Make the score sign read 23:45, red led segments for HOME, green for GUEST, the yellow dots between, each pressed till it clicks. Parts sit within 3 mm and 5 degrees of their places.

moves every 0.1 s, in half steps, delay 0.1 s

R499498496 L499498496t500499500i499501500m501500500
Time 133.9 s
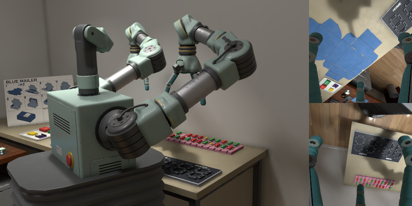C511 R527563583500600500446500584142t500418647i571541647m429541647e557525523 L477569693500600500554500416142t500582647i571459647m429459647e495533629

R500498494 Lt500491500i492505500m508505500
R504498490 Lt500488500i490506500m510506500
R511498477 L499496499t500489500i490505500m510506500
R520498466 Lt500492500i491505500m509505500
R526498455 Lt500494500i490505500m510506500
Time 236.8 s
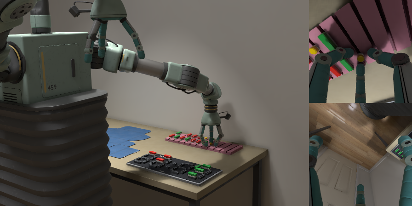C511 R472518508500600500557500582142t500418647i571541647m429541647e425480459 L559638685500600500577500436031t500524646i520488646m479488647e527551628

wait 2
Lt500496500i496502500m505503499
hold
Lt500496500i496502500m505503500
Lt500496500i496502500m504502500
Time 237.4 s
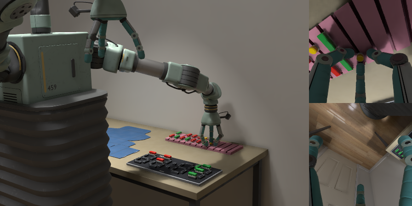C511 R472518508500600500557500582142t500418647i571541647m429541647e426480459 L559638685500600500577500436025t500521646i518490646m483490646e527551628

Lt500496500i496502500m504502500
Lt500496500i496503500m504502500
Lt500496500i496503500m504502500
L497496500t500496500i496503500m504502500
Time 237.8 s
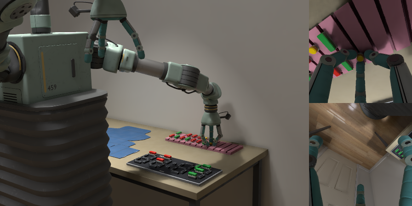C511 R472518508500600500557500582142t500418647i571541647m429541647e426480459 L559638685500600500577500436016t500516646i514492647m487492646e527551628

Lt500496500i496502500m504503500
Lt500499500i499500499m501501499
Lt500486492i481511487m519511487
Lt500472481i465520469m534520469
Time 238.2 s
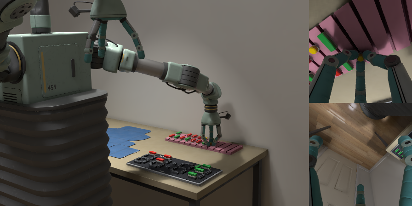C511 R472518508500600500557500582142t500418647i571541647m429541647e426480459 L559637685500600500577500436011t500514647i512493647m489494647e527551628

Lt500464470i458524452m542524452
Lt500465472i459524454m541523454
L497498500
L496502499t500467473
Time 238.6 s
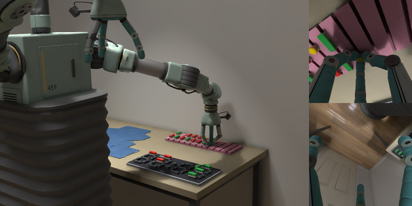C511 R472518508500600500557500582142t500418647i571541647m429541647e426480459 L559638685500600500577500436006t500511645i510494645m491494646e527551628

L496504499t500467474m540524454
hold
L497492500
L497482500
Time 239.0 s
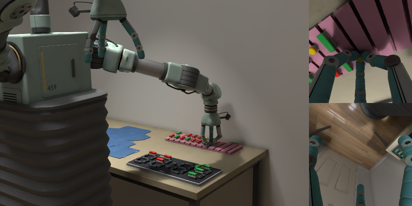C511 R471518508500600500557500582142t500418647i571541647m429541647e425480459 L559638685500600500577500436006t500511645i510494645m491494645e527552628

L497468500
L497454500
L497456497
L496468499
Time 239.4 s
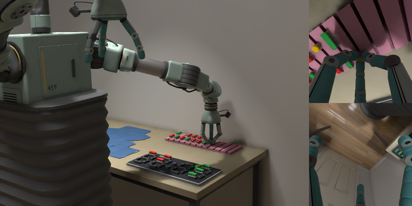C511 R472518508500600500557500582142t500418647i571541647m429541647e426480459 L559635685500600500577500436006t500511645i510494646m491494645e528549627

hold
hold
L499496499
hold
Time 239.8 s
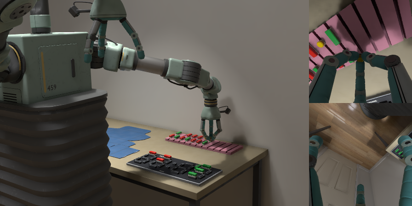C511 R471518508500600500557500582142t500418647i571541647m429541647e425480459 L559631685500600500577500436006t500511645i510494646m491494645e529547626

hold
hold
hold
hold
hold
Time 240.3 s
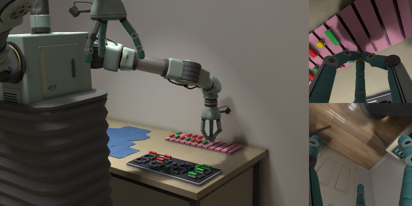C511 R472518508500600500557500582142t500418647i571541647m429541647e425480459 L559631685500600500577500436006t500511645i510494646m491494645e529547626

L487484484
L475472469
L451468436
L430472412
L413482389
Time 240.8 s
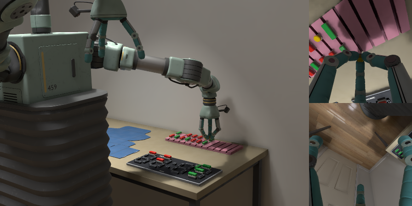C511 R472518508500600500557500582142t500418647i571541647m429541647e425480459 L557628681500600500577500436006t500511645i510494646m491494645e530544620

L406488379
L403494376
L402498375e473496370
L403498376e464496370
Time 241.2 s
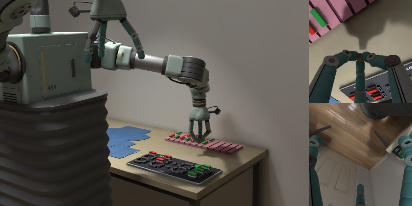C511 R472518508500600500557500582142t500418647i571541647m429541647e426480459 L542626662501600500577500436006t500511645i510494646m491494645e530541598

L402498375e456496370
L403496376e450490375
L406498379e443492379
L416502395
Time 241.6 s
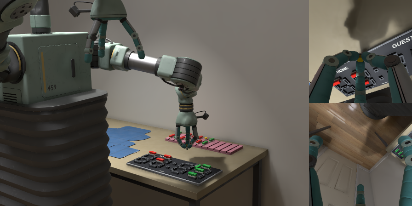C511 R472518508500600500557500582142t500418647i571541647m429541647e426480459 L527626642500600501577500436006t500511645i510494646m491494645e523540577

L431508416
L457512447
L476514473
hold
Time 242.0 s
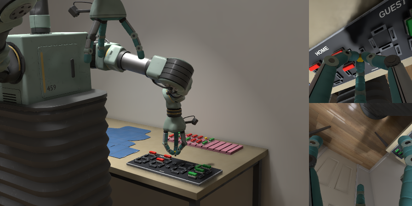C511 R471518508500600500557500582142t500418647i571541647m429541647e426480459 L515627626500600501577500436006t500511645i510494646m491494645e515540563

L497504500
hold
hold
hold
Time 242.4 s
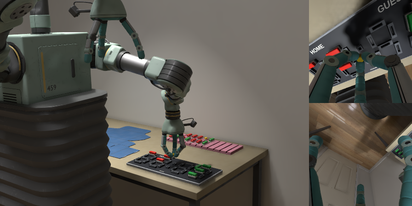C511 R472518508500600500557500582142t500418647i571541647m429541647e426480459 L514629625500600500577500436006t500511645i510494646m491494645e514540562

hold
hold
L499498501
L499500504
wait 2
Lt500468475i459523453m541523453
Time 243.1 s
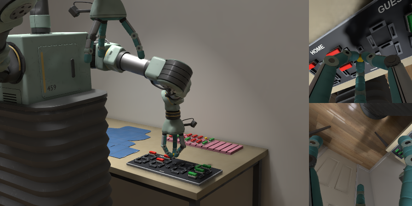C511 R471518508500600500557500582142t500418647i571541647m429541647e426480459 L514629626500600500577500436006t500511645i510494646m491494645e514541562

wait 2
L499506501500498500500
L499514501
L499522501
L500522500
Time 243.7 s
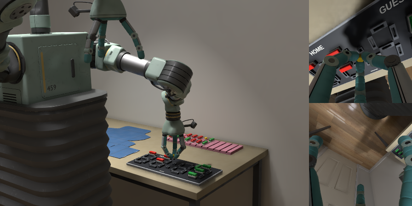C511 R471518508500600500557500582142t500418647i571541647m429541647e426480459 L515631626500600500578500437006t500511644i510494645m491494645e515541563

L497518500
L497514500
L497512500
L499510501
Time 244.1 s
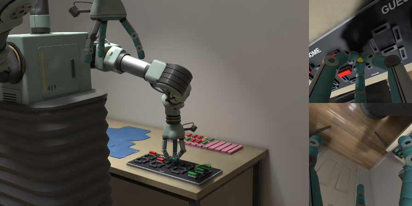C511 R471518508500600500557500582142t500418647i571541647m429541647e426480459 L515634626500600500578500437006t500511644i510494645m491494645e514544563

hold
L497502500
hold
hold
hold
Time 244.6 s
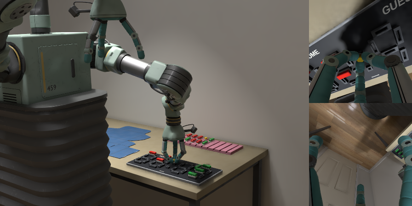C511 R471518508500600500557500582142t500418647i571541647m429541647e426480459 L515635626500600500578500437006t500511644i510494645m491494645e514545563

L497510500
L497520500
L497528500
L497534500
L497534500t500467473i460524455m540524455
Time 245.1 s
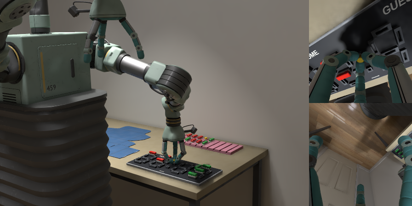C511 R471518508500600500557500582142t500418647i571541647m429541647e426480459 L515636626500600501578500437006t500511644i510494645m491494645e514546563

hold
L499520501i460523457m539523457
L499506501
L499498501
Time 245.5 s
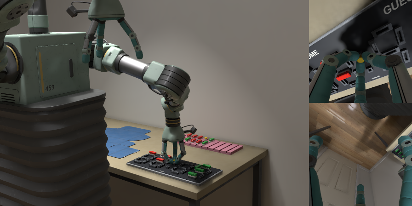C511 R471518507500600500557500582142t500418647i571541647m429541647e426480460 L515636626501600501578500437006t500511644i510495644m491495644e514546564

L497492500
L497492500
hold
hold
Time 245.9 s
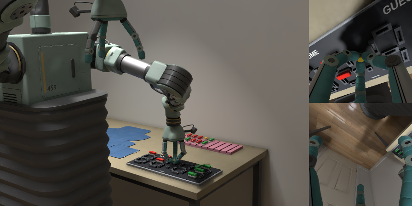C511 R472518508500600500557500582142t500418647i571541647m429541647e426480459 L515636626500600500578501437006t500511644i510495645m491495645e514545563

Lt500466474i459523455m540523455
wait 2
Lt500481489i475514482m524514482
L497496500t500500499i499500500m501500500
Lt500501500i501499500m499499500
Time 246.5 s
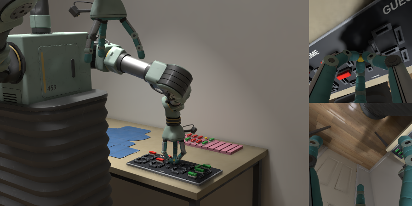C511 R472518508500600500557500582142t500418647i571541647m429541647e426480459 L515636626500600500578500437007t500512645i510494645m491495645e514545563

L497492500t500502499i502499499m498499499
L497478500t500503499i502499499m498499499
L500462503t500507500i507496500m493496500
L508454517t500509502i508495501m492495501
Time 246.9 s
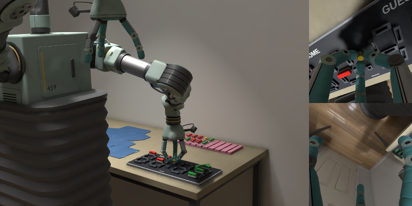C511 R471518508500600500557500582142t500418647i571541647m429541647e426480459 L514634626500600500578500437014t500516644i513493645m488493645e514544563

L520458537t500506502i506496501e521480524
L539470574m496498501e538496561
L559482608e550508594
L575492636
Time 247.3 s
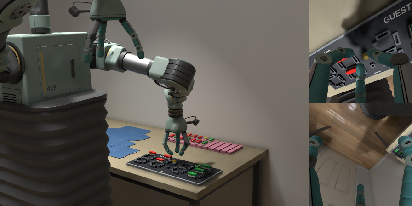C511 R471518508500600500557500582142t500418647i571541647m429541647e426480459 L519628632500600500578500437029t500523646i520489646m481489646e518541567

L581496650
L584498656
L584496656500502497500
L584496653
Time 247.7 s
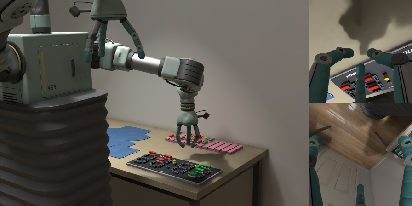C511 R472518508500600500557500582142t500418647i571541647m429541647e426480459 L532628656499600500578500437030t500523646i520488646m480489646e527542589

L582496652e512522651
L578504642e500524648
L568510626
L552514592
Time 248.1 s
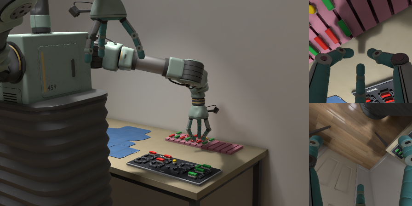C511 R472518508500600500557500582142t500418647i571541647m429541647e426480459 L546628681500600500577500437030t500523646i520488646m480489646e530545614

L532512558
L514506526
hold
L500498500
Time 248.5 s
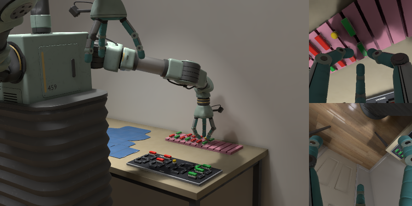C511 R472518508500600500557500582142t500418647i571541647m429541647e425480459 L552631691500600500577500436030t500523646i520488646m480489646e528547629

hold
hold
L497498500
hold
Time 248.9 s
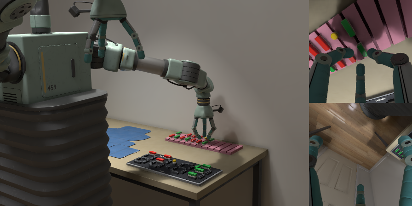C511 R472518508500600500557500582142t500418647i571541647m429541647e425480459 L552631691500600500577500436030t500523646i520488646m480489646e528548630

hold
L494496497
hold
hold
hold
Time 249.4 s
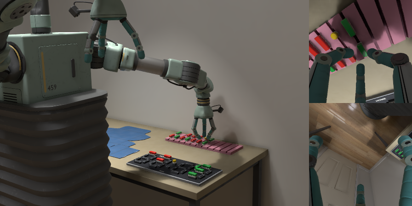C511 R472518508500600500557500582142t500418647i571541647m429541647e425480459 L552631691501600500577500436030t500523646i520488646m480489646e528548629

L499498499
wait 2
L497514500
L500530500
L500538500
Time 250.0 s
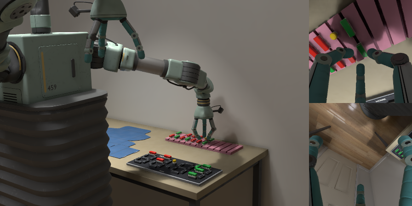C511 R472518508500600500557500582142t500418647i571541647m429541647e426480459 L552632691500600500577500436030t500523646i520488646m480489646e528548629

L500530500
L497516500
hold
hold
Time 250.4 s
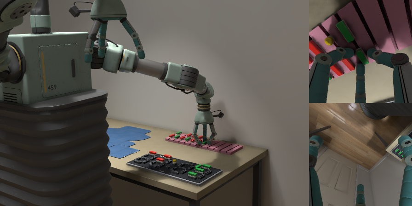C511 R472518508500600500557500582142t500418647i571541647m429541647e426480459 L552637691500600500577500436030t500523646i520488646m480489646e527552631

hold
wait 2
Lt500496500i496502500m504502500
hold
Lt500496500m504502500
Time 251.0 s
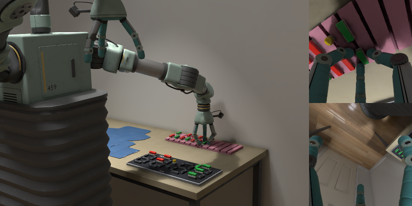C511 R472518508500600500557500582142t500418647i571541647m429541647e425480459 L552638691501600500577500436026t500521646i519489646m482489646e527552631

Lt500496500i496502500m504502500
Lt500496500i496502500m504502500
Lt500496500i496502500m504502500
Lt500501500i496503500m502501500
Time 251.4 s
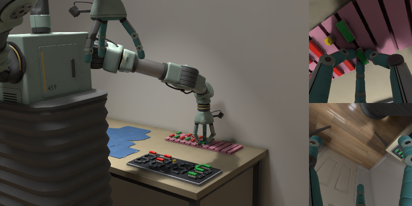C511 R472518508500600500557500582142t500418647i571541647m429541647e425480459 L552637691501600500577500436018t500517647i515491647m486491647e527552631

Li496503500m499500500
Li495504500
Lt500492497i491506495m509506495
Lt500476487i475515480m528517480
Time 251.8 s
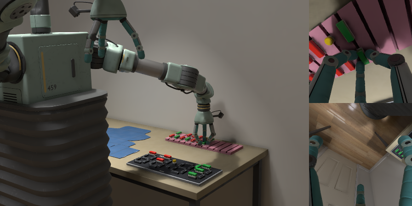C511 R472518508500600500557500582142t500418647i571541647m429541647e426480459 L552637691501600500577500436016t500519647i511493647m486491647e527552631

Lt500464475i464522461m539523462
L497500500t500461470i466524460m535523462
L497506500t500463472i465523459m535523460
L497508500
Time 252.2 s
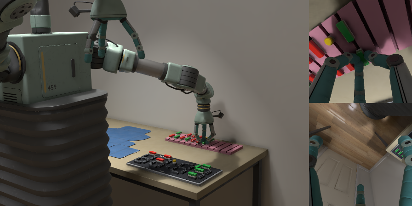C511 R472518508500600500557500582142t500418647i571541647m429541647e426480459 L552638691500600500577500436005t500515645i505494643m495493643e527552631

hold
L496494499i466524459
L496482499
L499468499
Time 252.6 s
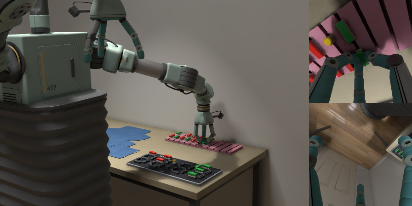C511 R471518508500600500557500582142t500418647i571541647m429541647e426480459 L552638691501600500577500436005t500515645i505493643m495493643e526553631

L499454499
L497454500
L496466499
L496482499
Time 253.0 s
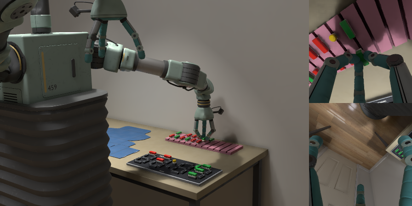C511 R472518508500600500557500582142t500418647i571541647m429541647e426480459 L552632691501600500577500436005t500515645i505493643m495493643e528549630

hold
hold
L492484483500510500500
L483474460500524500500
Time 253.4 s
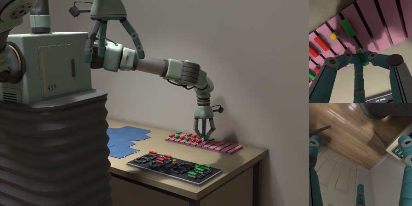C511 R472518508500600500557500582142t500418647i571541647m429541647e426480459 L552631691500600500577500436005t500515645i505493643m495493643e528548630

L467468418500546500500
L454472382500566500500
L443482354500582500500
L437490343500590500500
